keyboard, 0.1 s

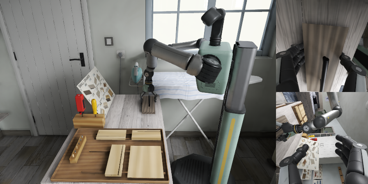R 128 385 1544, -37 0 -93, -1 -100 0, 75, tips 0 -47 145, 23 46 147, 0 45 146, -23 46 147. L 71 707 1354, -1 100 0, 100 1 -4, 90, tips 0 56 145, 23 -52 147, 0 -52 146, -23 -52 146. Base. Camera 725, -1 42 91, 100 2 0

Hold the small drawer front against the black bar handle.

L> r2 x15
